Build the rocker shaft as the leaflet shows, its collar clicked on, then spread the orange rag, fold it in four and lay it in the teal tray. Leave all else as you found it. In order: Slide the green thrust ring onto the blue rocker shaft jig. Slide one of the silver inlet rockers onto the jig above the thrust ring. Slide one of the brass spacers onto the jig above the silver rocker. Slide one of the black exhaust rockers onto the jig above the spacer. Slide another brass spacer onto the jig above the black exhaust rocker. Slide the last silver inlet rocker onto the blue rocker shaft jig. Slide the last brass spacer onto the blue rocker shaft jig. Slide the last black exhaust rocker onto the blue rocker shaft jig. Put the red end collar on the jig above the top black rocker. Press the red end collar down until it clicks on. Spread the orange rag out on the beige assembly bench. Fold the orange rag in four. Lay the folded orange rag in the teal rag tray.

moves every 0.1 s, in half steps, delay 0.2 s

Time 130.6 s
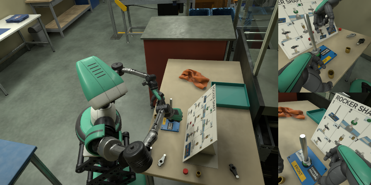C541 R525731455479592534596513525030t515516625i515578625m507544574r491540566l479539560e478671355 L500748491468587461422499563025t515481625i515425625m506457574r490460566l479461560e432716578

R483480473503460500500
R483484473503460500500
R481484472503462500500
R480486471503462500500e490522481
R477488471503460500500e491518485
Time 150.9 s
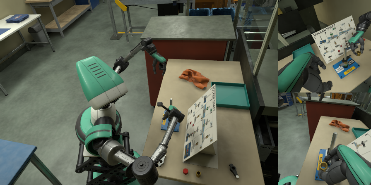C541 R515726457456586524550501587011t515529624i516564625m507545564r490542557l478541552e483690350 L512692519486594469409500541023t515480624i515427626m506457574r490460566l479460560e442702576

R554418541500532500500e509448543
R559424545501532498500t500508498i501492498r499500500l501500500e509450549
R562436548501532498500t501509498i501491498m500500499r500501499l501500499
R556454543500528500500t502511497i502490497
R545476534498520499500t502512497i502488497r500501499l500500499
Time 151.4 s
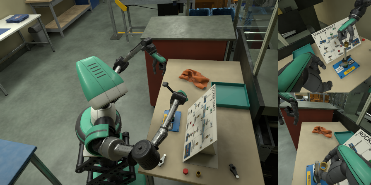C541 R530705469465586536573501569011t515529624i515564625m507544564r490542558l478542552e486677360 L512692519486594469409500541023t515480624i515427626m506457574r490460566l479460560e442702576

R528492520500512497500t501513496i502487496m500501499
Rt501511497i502489497r500500499
Rt500509497i501491497
Rt500504499i500495499
Rm500499501
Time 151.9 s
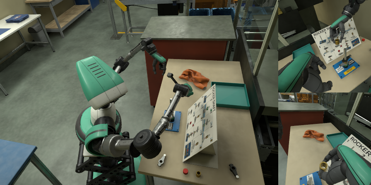C541 R538701475470587540581501559010t515530624i516564625m507545563r490543556l478542551e488672369 L512692519486594469409500541023t515480624i515427626m506457574r490460566l479460560e442702576

Rt501505499r500499501l500500501
R487500500m500499502 Lt500504500i500495500
R466500498
R450502498e481486479
R443506497e479486478
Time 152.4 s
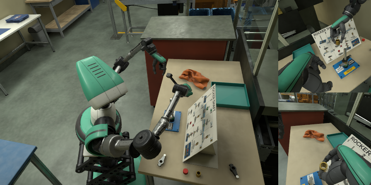C541 R537701475471587540581500559011t515529624i515564625m507544564r490542557l478541552e488671369 L512692519486594469409500541026t515482624i515424626m506457574r490460566l479460560e442702576

R453514498t500508498i501492498e484492482
R470524499t501509498i502490497m500501499e491500485
R487528500t500508499i501492498r500501499l501500499e499504494
R497526500t501506499i501494499l501500500e503506497
R500526500m500500501r499500500e504508498
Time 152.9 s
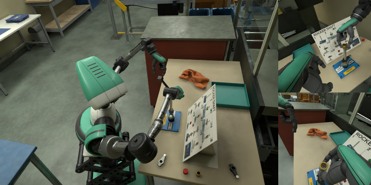C541 R525705475471587540581500559010t515529624i515564625m507545564r490542557l478541552e484669364 L512692519486594469409500541029t515484624i515422626m506457574r490460566l479460560e442702576

R498528499e504508498
R498540499i501493498r500499501e506510499
R498558499e507514498
R499572502e510516500
R499574502e512516504
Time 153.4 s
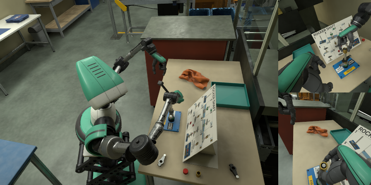C541 R525714474471587540581500559010t515529624i515564626m507545565r490542557l478541552e484671363 L512692519486594469409500541029t515484624i515422626m506457574r490460566l479460560e442702576

R497564500t500503499i500497499e509512502 L498500483500502500500
R498554499t500501500i500501500e509514502 L494500457497502500500
R498534499t500499500i500501500e506508505 L492504427497502500500
Rt500498500i500501500 L490514404496502502500
Rt500497500i500502500 L489526396496504502500
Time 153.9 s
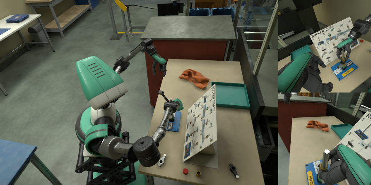C541 R525731475470587540581500559012t515529624i515566626m507545565r490542558l478541552e487675363 L512692513486594468409500541029t515484624i515422626m506457574r490460566l479460560e443702576

Rt500497500i500503500 L489536396496504502500
R505486494t500493500i500507500m500500502r500500502l500499501 L491544400496504502500e534506484
R513462484m500499505l500500503 L491550403496504502500e531504484
R526442465i500503500m500499507r500499506l500499503 L490554404496502502500e536512481
R539438442 L490558404496502502500e542520477
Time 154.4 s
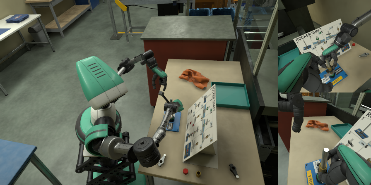C541 R526730474471587540581500559020t514523624i515572626m507545566r490542559l478541553e487675363 L509701486483592466410500544029t515484624i515422626m506457574r490460566l479460560e453704572

R544434430499502502500t501498500i500502500m499500504r500499505l501498503 L492560406494502501500e543522473
R537426432500506503500r500500502l501498503 L492560408494504501500e542518467
R524418435500508500500i500501500r500500502 L491564410496504502500
R517418429500510500500t500499500m500500501l500500502 L491564413496502502500
R514430419500512500500 L491566413496502502500
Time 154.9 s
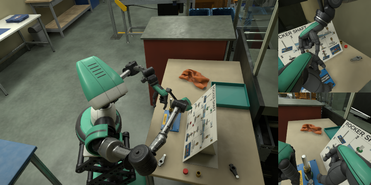C541 R535712458471586541583501556025t515519624i515575626m506544574r490541565l479538558e482677355 L506716461480591463412500547029t515484624i515422626m506457574r490460566l479460560e464708565

R515440409500512500500 L492564411497502500500
R515454402500512500500e460508460 L493564410497502500500
R513466398500512500500e459510462 L493564410496502502500
R512480394499512502500e460518460 L492562408494504501500e539528436
R511492391499512502500e462526461 L493558407494504501500e535524431
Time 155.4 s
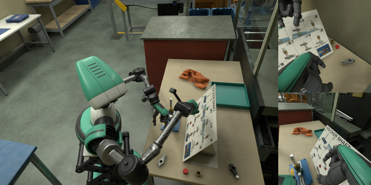C541 R540696435477586545588500547026t515519624i515575626m506544574r490541566l479539559e473678345 L504733437477589461413500550029t515484624i515422626m506457574r490460566l479460560e476715551

R511506391500512500500e463532463 L493554404
R512522394500512500500e464536465 L493550401496502502500
R511534398497512500500 L493540410
R510544402497512500500 L495530427497500500500
R507554408500512500500 L498518455
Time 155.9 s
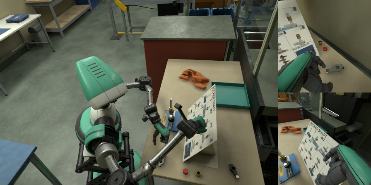C541 R543697407482586547593500536026t515519624i515575626m506544574r490541566l479539559e462685335 L501748412474587458415500553029t515484624i515422626m506457574r490460566l479460560e486722532

R507566415500512500500 L501508480498500499500
R506576423498512499500
R504582431497512500500
R504588438500514500500
R503594446500514500500
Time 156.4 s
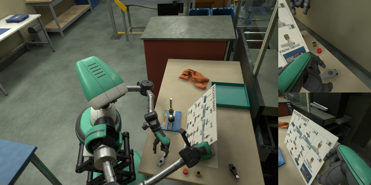C541 R545714384487587548597500526026t515519624i515575626m506544574r490541566l479539559e453697328 L500751403474587457415500553029t515484624i515422626m506457574r490460566l479460560e488725522

R502600456500512500500
R502604466500512500500
R500596474500512500500
R501576480498510499500
R500548487498506499500
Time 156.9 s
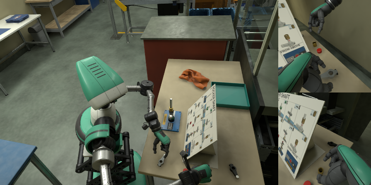C541 R547740372492586550599500514026t515519624i515575626m506544574r490541566l479539559e445705325 L500751403474587457415501553029t515484624i515422626m506457574r490460566l479460560e488725522

R499522494
hold
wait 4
R499498502
hold
hold
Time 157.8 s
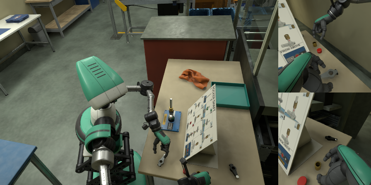C541 R547749370495587550599500511026t515519624i515575626m506544574r490541566l479539559e442707325 L500751404474587457415501553029t515484624i515422626m506457574r490460566l479460560e488725522

R500498500
hold
L500500497
L500508484
L503516471502500501500
L503528471
L501536480t500496500i500503500
L499536492t500490500i500509500
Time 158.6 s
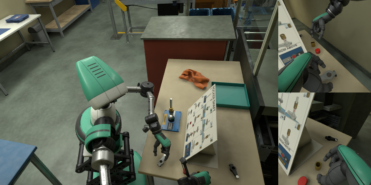C541 R547748370495587550599500511026t515519624i515575626m506544574r490541566l479539559e442707325 L501753400473587458415500553029t515484624i515422626m506457574r490460566l479460560e489725519

L501530498t500487500i500513500
L500518500t500488500i500513500
Lt500499499i500503499
Lt500493497i501508497m500500498r500500498l500500498
Lt501485495i502516495m501500497r500500497
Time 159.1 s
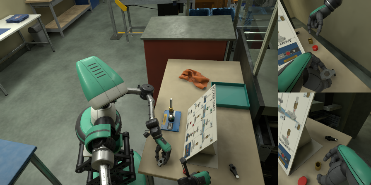C541 R547748370495587550599500511026t515519624i515575626m506544574r490541566l479539559e442707325 L501760398474587458415500553014t515474625i515432626m506457574r490460566l479460560e488729517

Lt501482495i502518495r500500497l500500497
Lt502481494i503519494m500500497r500500497
Lm500500497r500500497l501500498
Lm500500497r500500497l501499498
Lt501481495m500500497r500500497l500499498
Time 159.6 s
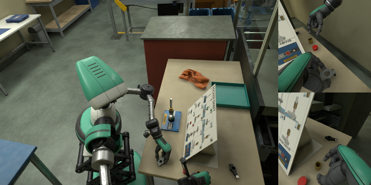C541 R547748370495587550599500511026t515519624i515575626m506544574r490541566l479539559e442707325 L501761398474587458415500553013t515473624i515433625m506456570r490460562l479460556e488729517

L500496500
L500478503m500500497r500499497l500500498
L502456510
L515444535500496500500t502481494m500500497l500499498e503468531
L528444564500494500500e499468556
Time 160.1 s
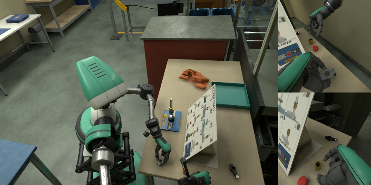C541 R547748370495587550599500511026t515519624i515575626m506544574r490541566l479539559e442707325 L501758398473587458415500553013t515473624i516433625m507456566r490459558l479459553e488729517

L534442579500492500500m500499498r499499499l500499499e491470568
L533442580499492502500e487474567
L532436578500492500500
L534436576500492500500t503481494r500498499l500500499
L532432575500492500500
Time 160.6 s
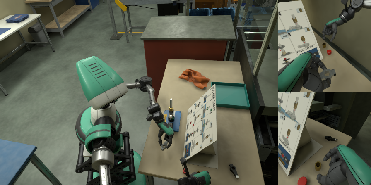C541 R547748370495587550599500511026t515519624i515575626m506544574r490541566l479539559e442707325 L508743415476586456412500547013t515473624i516433625m507455563r490458556l478458552e487721530

L532434575502492501500
L532434575502492501500
L534434576500492500500
L532434578500492500500e476470542
L532436578500492500500e476470540
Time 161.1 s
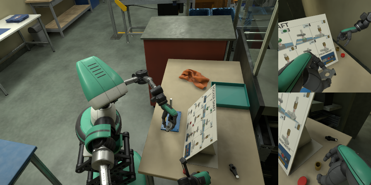C541 R547748370495587550599500511026t515519624i515575626m506544574r490541566l479539559e442707325 L517726435480587454408500540013t516472624i516433625m507455563r490457555l478458551e482714543

L532440578500492500500e475476534
L534442579500492500500e476480530
L536444583500492500500
L534452585500492500500
L538460587502492501500
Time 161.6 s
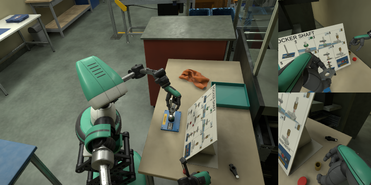C541 R547748370495587550599500511026t515519624i515575626m506544574r490541566l479539559e442707325 L527710456483586453406500533013t516472624i516433625m507455563r490457555l478458551e475708553

L538468587502492501500
L530480574500494500500
L523490555500494500500
L512496530
hold
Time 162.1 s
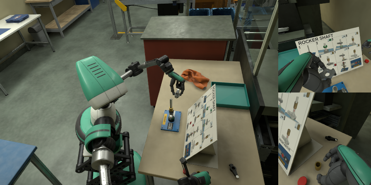C541 R547748370495587550599500511026t515519624i515575626m506544574r490541566l479539559e442707325 L536702477486586452404500527013t516472624i516433625m507455563r490457555l478458551e470706559

L500500500
hold
R500500503 L497500497
R509508518 L481500492501500498500
R517518529 L460504486504500498500
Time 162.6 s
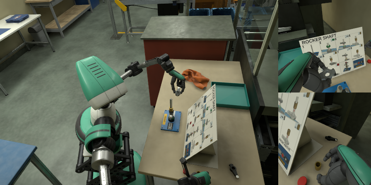C541 R547748370495587550599500511026t515519624i515575626m506544574r490541566l479539559e442707325 L537702479487587452403499526013t516472624i516433625m507455563r490457555l478458551e469706560

R517530529 L451510481e482496516
R510540519500502500500t500503500i500497500 L453516482503500500500
R504540508t500508500i500491500 L469520488
R502534501t500512500i500488500 L485522493
R500520500t500511500i500492500 L494524498
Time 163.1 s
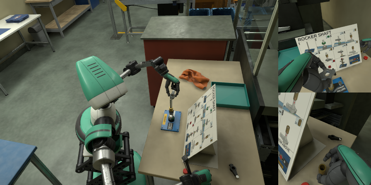C541 R550756376495587550599500510023t515520624i515573626m506544574r490541566l479539559e447706326 L527705475488588454403500525013t516472624i516433625m507455563r490457555l478458551e465706563

Rt500503500i500494500 L499524502
Rt500502499i500494498 L500530500
Rt501509497i502487496m500500497r500500497l500501498 L500538500500498500500
Rt501518494i503482493l501500497 L500552500499494502500
R500500500t502520494i503482494m500500497r500500497l501501497 L500564500497494500500
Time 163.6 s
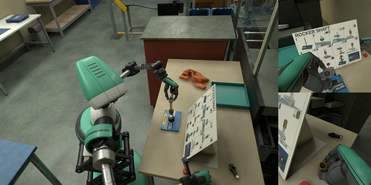C541 R550759376495587550600500510011t515528624i515563626m506544574r490541566l479539559e448706326 L526712475488588454403500525013t516473624i516433625m507455563r490457555l478458551e463709565

Ri503481494m500500497r500500497l501501498 L500560503497496500500
R500496500m500500497r500500497l500500498 L502544501t501485496i502514496
R500474500i503481493m500500497r500500497l500500498 L500524500500498500500t500495499i500505499
R500450503t502520494m500500497r500500497l500500498 Lt500501500i500499500
R498424509500504500500 Lt500501500
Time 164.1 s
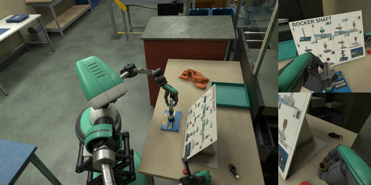C541 R550759376495587550600500510010t515529624i516562626m506544569r490541561l479540555e448706326 L526726475489587452402500522014t516473624i516433625m507455563r490457555l478458551e459714567

R496406517500506500500m500500497r500501497l500501498 Lt500501500i500498500
R495398525500508500500 Lt500501500i500498500
R495398532500508500500m500500497 L500496500t500505500i500494500m500500502r500501501l500501501
R493400538500508500500m500501498r499501499l500501499 L500482503t500507500i500494500m500501506r500501502
R492404542500508500500 L502464510i500495500r500502506l501502505
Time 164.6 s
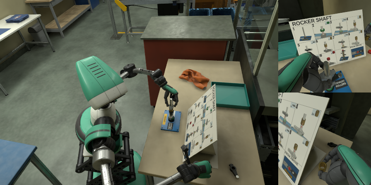C541 R549737379498587550600500505010t515528624i516562625m506544565r490541557l479541552e446705325 L526726475489587452402500521018t516476624i515430625m507455563r490457555l478458551e459715568

R491406549500508500500 L506450533m500500506r500501504l501501504
R490410556500506500500 L509444556t500501500m500500506r500501506l501501506e483476515
R487416567500506500500e530462514 L509450577501498498500r500501505e471476520
R486422574500508500500 L505456586503494500500r500501504l501501503
R485428578500508500500 L489456586506488499500
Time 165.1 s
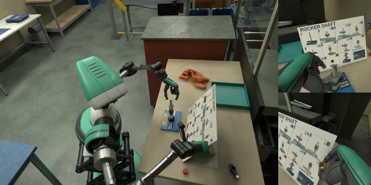C541 R547712392501587550600500498010t515528624i516562625m506545563r490542556l478542551e451700327 L528716483489587452402500521027t516483624i515424625m507456572r490459563l479461557e458711569

R483438584502508501500 L472454583510482498500m500500501r500500501l500500501
R482446589500508500500 L459444573513478497500
R481452593500508500500e536446535 L456438564513478500500
R482460596500508500500e537444540 L452436559513478500500
R480470597500508500500e539446547 L451440558513478500500
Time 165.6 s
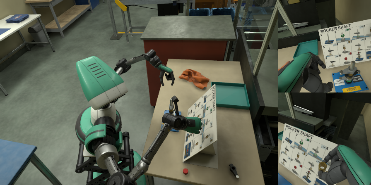C541 R543696414505587550600500490010t515528624i516562625m506545563r490542556l478542551e461688333 L523703505498591458400501507027t516483624i515424625m507456574r490460566l479461560e446706575

R479480602500508500500e535446549 L457456550510482500500
R479488602501508498500 L466476539509486502500
R481498603501508498500 L481490523
R482510601500508500500
R482524599500508500500e535460572
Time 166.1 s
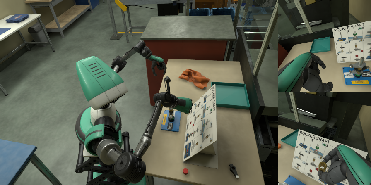C541 R538690441509587549599500483010t515528624i516562625m506545563r490542556l478542551e471673346 L512692518504594466400501490027t516483624i515424625m507456574r490460566l479461560e438701577

R483536591500508500500e528466567
R485540570501506498500e523478555
R489538545501504498500
R494522521
R499508504502502501500
